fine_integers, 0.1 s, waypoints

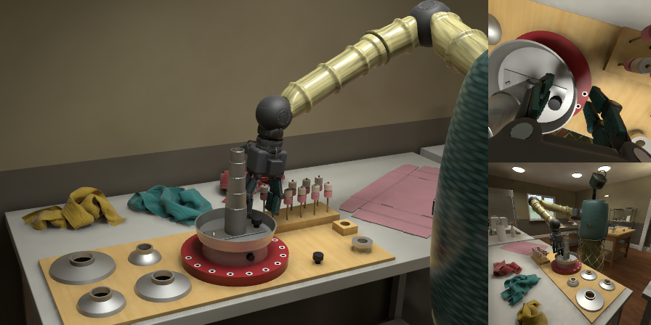R 665 -171 121, 6 13 -99, -49 -86 -14, 64. Base. Camera -53 1019 715, 51 -79 -33, -84 -55 3
66532,-17123,12092,-29033,7738,-349,6404,0,0,0

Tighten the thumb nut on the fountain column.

65433,-15453,13092,-29103,7770,-477,3502,11,0,3
